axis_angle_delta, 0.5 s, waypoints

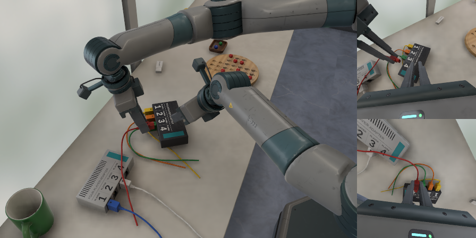R 687 -403 64, -27 3 -96, -14 -99 1, 16. L 585 -390 77, 23 -57 -79, -93 -37 0, 14. Camera 818 193 722, -25 -64 -72, -93 37 0

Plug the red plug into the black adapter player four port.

right position: 0.1 0.3 -1.4; rotation: 0.46 -0.11 -0.88 1.1; gripper: 0.0
left position: 0.3 0.0 -1.7; rotation: 0.10 0.09 -0.99 0.5
